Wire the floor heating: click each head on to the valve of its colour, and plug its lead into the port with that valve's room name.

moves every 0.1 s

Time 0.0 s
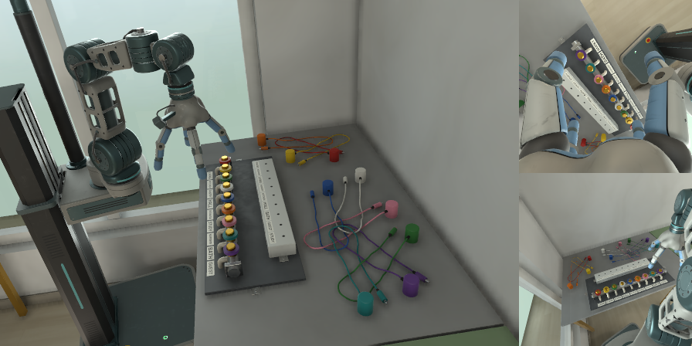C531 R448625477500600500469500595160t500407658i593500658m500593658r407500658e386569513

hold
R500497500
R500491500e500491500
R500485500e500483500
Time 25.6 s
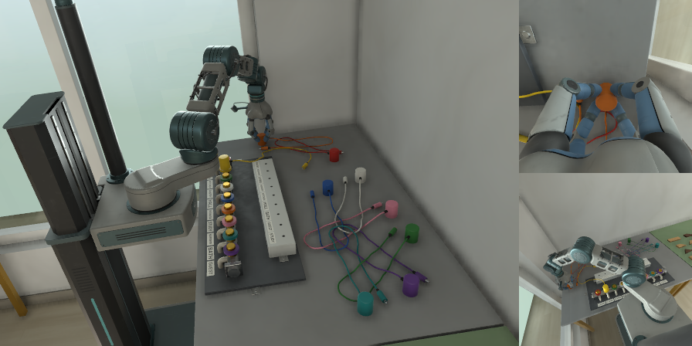C531 R485693635500600500567500574028t500478656i524500656m500525656r477500657e462595575

R500493500
R499483499
R499470497
R498456490t500524487i465500477m500464477r537500475
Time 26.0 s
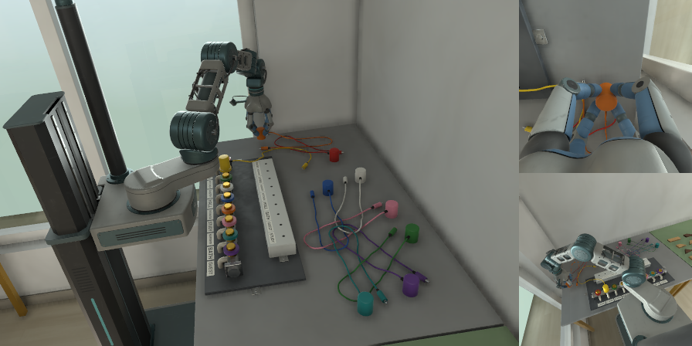C531 R484683634500600500567500574028t500478656i524500656m500525656r477500657e461591573

R496447482t500527484i461500472m500460472r541500470
R494445472t500529482i457500468m500456468r544500466
R492449463t500531480i455500465m500455465r546500463
R491459454499499500500t500531481
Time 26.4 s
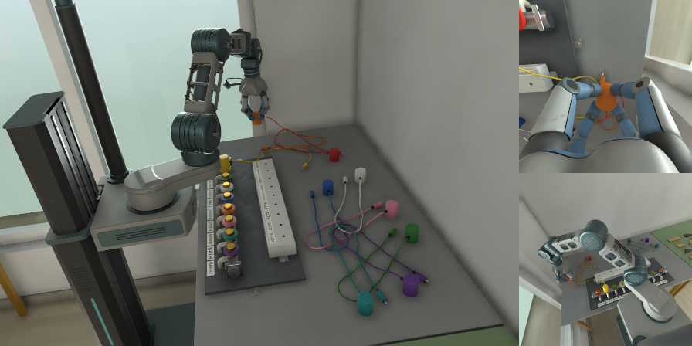C531 R482661621500600501567499574027t500478656i524500656m500525656r478500657e458577559

R489471447i456500466
R487484440
R486493435
R486498433499499501500
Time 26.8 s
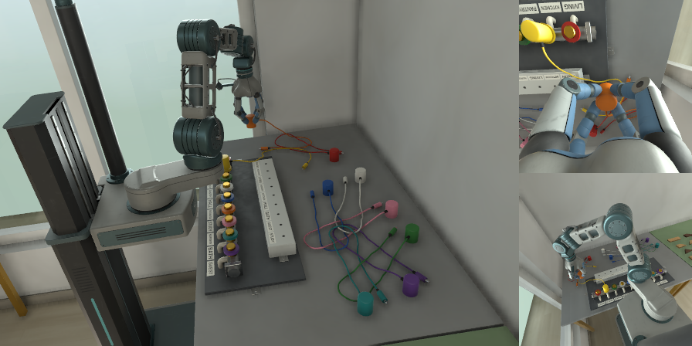C531 R477655596501600500566499575027t500478656i524500656m500525656r478500657e454566535

R486500433
R485501432
R485500432499499500500
R485500432
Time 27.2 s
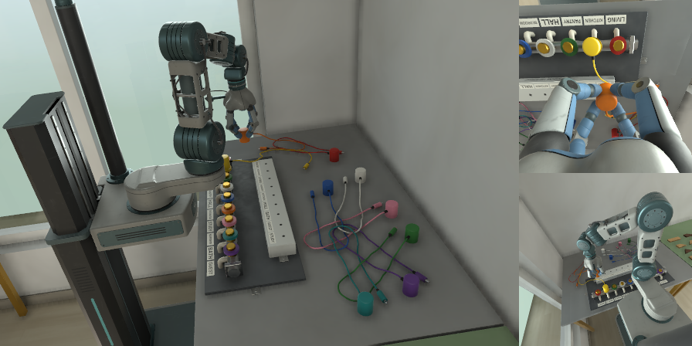C531 R472655568501600501565499576027t500478656i524500656m500525656r478500657e448562508

R485500432499499501500
R485500432e484504434
R486500432499499501500e485505433
R486501431e480506435
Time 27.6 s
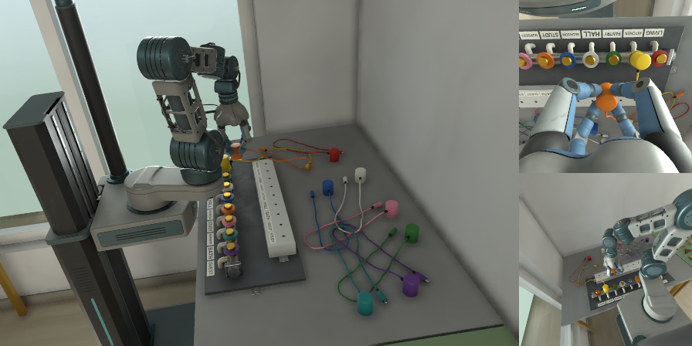C531 R467656539501600501564499577027t500478656i524500656m500525656r478500657e442564480

R485500432499499501500e473505438
R485503435e466502447
R486508436499499501500e459500457
R487515445e460498473
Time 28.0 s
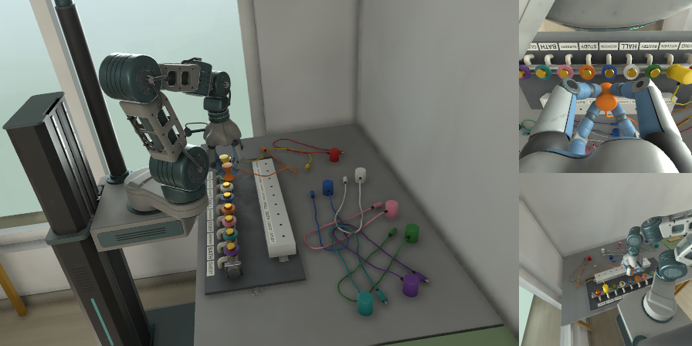C531 R461658511501600500563499577027t500478656i524500656m500525656r478500657e428565456

R490521459e469495490
R494523475e482494503
R497519487e493495508
R499511495t500530482i455500465e499497506
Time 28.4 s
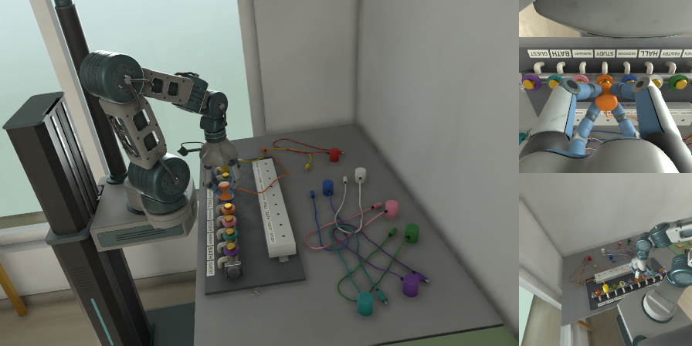C531 R459666502500600500563500578027t500478656i524500656m500525656r478500657e420563455

Re500498503
Rt500527484i458500469m499458469r543500467
Rt500522488i464500476m499464477r537500474
Rt500521490i466500479m499466479r535500477
R501503500m499466479
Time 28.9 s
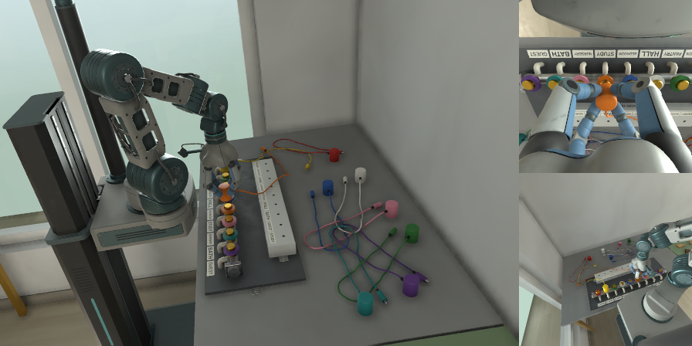C531 R459667502500600500563500578028t500478656i524500656m500525656r477500657e420563456

R501507500m499466479
R501512500
R501514500
R501515499t500523487i464500476m499464476r538500474
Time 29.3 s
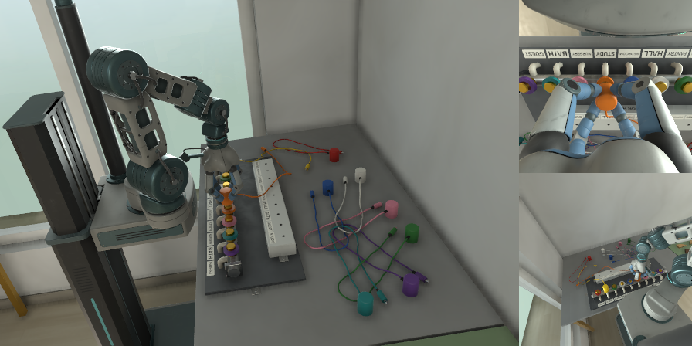C531 R460671502500600500563500578028t500478657i524500656m500525656r477500657e422562459

R500514499t500526485i460500472m499460472r541500470
R500513500t500529483i457500467m499456468r545500465
R500512500t500528484i458500469m499457470r544500467
R500514500t500530481i457500468m500457468r544500466
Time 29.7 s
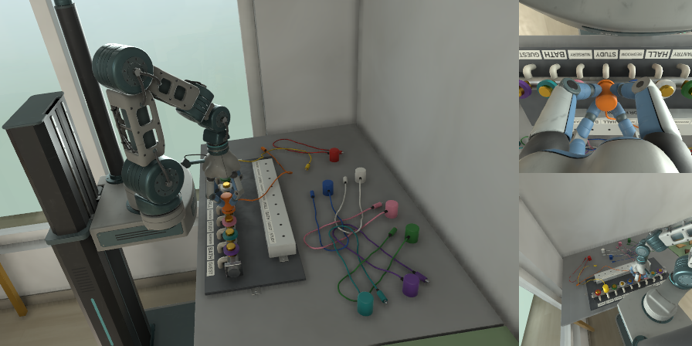C531 R460675501500600500563500577027t500478656i524500656m500524656r478500657e424562462

R500516500t500531479i456500466m500455466r546500463
R501516501r546500464
Rt500531480
hold
hold
